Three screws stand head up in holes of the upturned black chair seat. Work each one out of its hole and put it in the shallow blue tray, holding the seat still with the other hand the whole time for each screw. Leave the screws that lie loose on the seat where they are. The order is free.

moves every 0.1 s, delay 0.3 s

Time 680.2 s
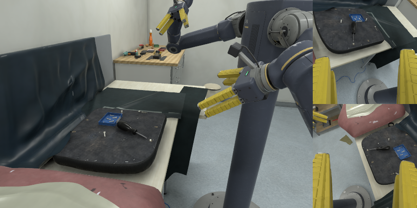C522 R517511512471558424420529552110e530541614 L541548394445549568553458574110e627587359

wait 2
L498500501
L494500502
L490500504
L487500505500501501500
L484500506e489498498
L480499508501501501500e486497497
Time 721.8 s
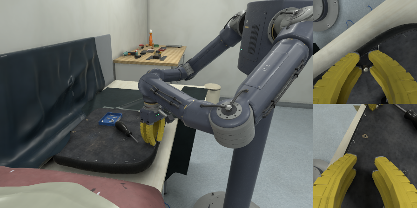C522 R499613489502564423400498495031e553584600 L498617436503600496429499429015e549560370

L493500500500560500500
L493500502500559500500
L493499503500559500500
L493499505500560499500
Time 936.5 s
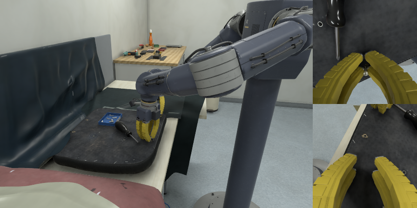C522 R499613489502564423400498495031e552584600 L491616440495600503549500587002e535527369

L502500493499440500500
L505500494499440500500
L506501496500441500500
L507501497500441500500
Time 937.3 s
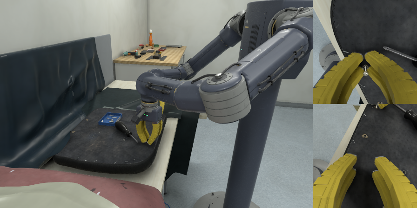C522 R499613489502564423400498495031e552584600 L494616435499600495402500519002e542544367

L506500504500449500500
L503500503500466500500
L501501501500482500500
L500499500
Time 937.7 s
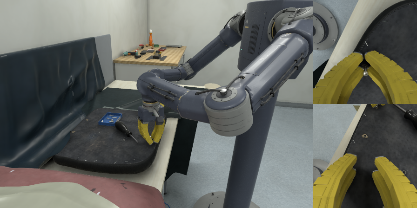C522 R499613489502564423400498495031e552584600 L497616435503600496416500446002e545551368

L500498500
L500497500
L500498500
hold
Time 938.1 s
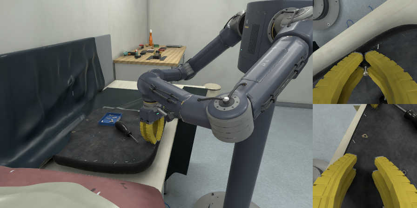C522 R499613489502564423400498495031e552584600 L497616436504600497439500421002e547555368

hold
hold
hold
hold
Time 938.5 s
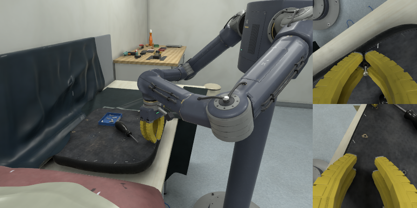C522 R499613489502564423400498495031e552584600 L498615436504600497439500421002e546554368

L499501500
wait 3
L498496501499503499500
L496491503499507499500
L491485506498516498500
L487483508497525497500
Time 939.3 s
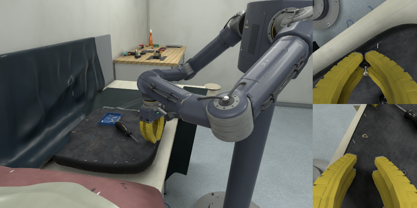C522 R499613489502564423400498495031e552584600 L497615436504600497439500421002e546554368

L482483512495531496500
L480486513494534496500
L478488515494535498500
L477490515494534499500
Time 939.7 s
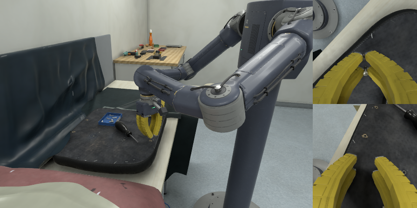C522 R499613489502564423400498495031e552584600 L494609438505600493422500437002e540547372

L477492515494534499500
L476493516494535500500
L476495516494535501500
L476496516494534502500
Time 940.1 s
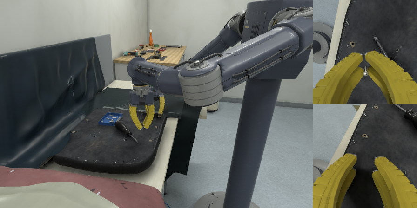C522 R499613489502564423400498495031e552584600 L484604445502598480401500490002e526533385

L476496516494534503500
L476497516495535503500
L475498516496535504500
L475499516496534505500
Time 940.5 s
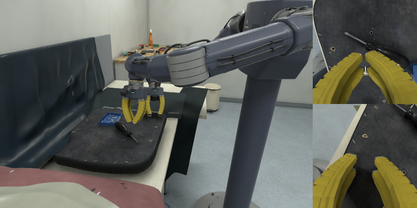C522 R499613489502564423400498495031e552584600 L473602452488596473409500541002e520526394

L476500517497534506500
L476500518497535506500
L476501517498535506500
L476502517499535506500
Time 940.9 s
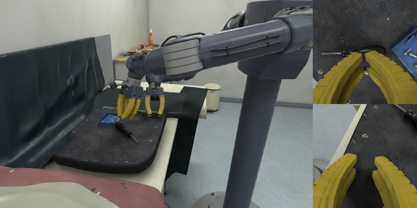C522 R499613489502564423400498495031e552584600 L463601459470593477441500581002e518523398

L476504517500535507500
L476505517501535507500e505508491
L477508516502535506500e505510491
L479510515503534506500e506512492
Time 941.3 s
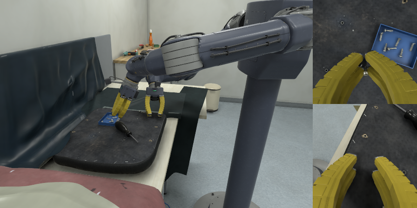C522 R499613489502564423400498495031e552584600 L453601467454589494489501599002e518524397

L482512513504530506500
L486514510503525504500
L491512506502516503500
L496508503502508502500
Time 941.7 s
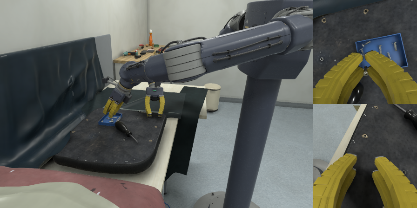C522 R499613489502564423400498495031e552584600 L443605474450584520539501592002e520528395

hold
hold
hold
L500501500
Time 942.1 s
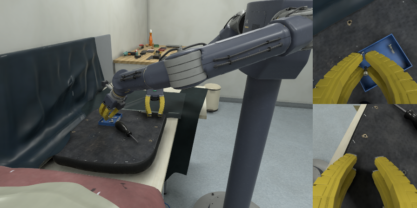C522 R499613489502564423400498495031e552584600 L440609476453582533557501582002e521532395

hold
hold
L500500501500500500510
L500500501500500500508
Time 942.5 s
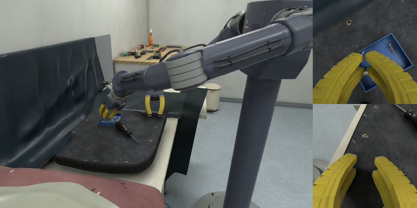C522 R499613489502564423400498495031e552584600 L440609476453582533557500582002e521532395

hold
hold
hold
hold
hold
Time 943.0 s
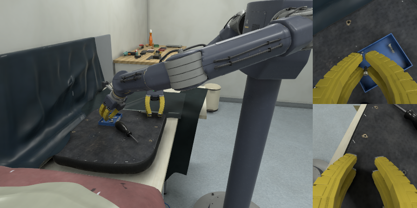C522 R499613489502564423400498495031e552584600 L440609476453582533557500582016e521532395

L499499500
L500497499500500500503
L501492498
R501504500 L504485497500500500524
R500497502 L509474494502500502500
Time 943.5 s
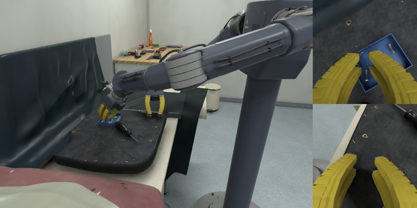C522 R499613489502564423400498495031e552584600 L440609476453582533557500582015e521532395

R499488504500500499518 L515466490504500504536
R499476508 L520461485506500508500
R499468513500500499535 L523460484507500510519
R499463518e495485516 L525462483508500511500e527497457
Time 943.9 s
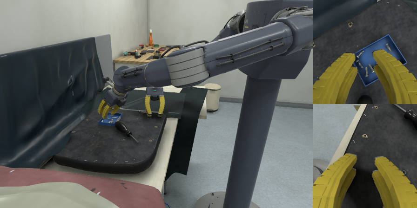C522 R498612490503564423400498495031e552583601 L443600474451580534557500582044e523527387

R499461521500500500529 L523465484508500510500
R499463521 L517474488506501508500
R498468519 L511484492504501506500
R498477515 L505493497
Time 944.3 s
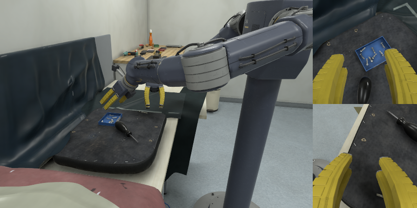C522 R498600495503564423400499496054e550578606 L451585468441570541557500582071e531525373

R499484509 L502498499
R500493505
hold
hold
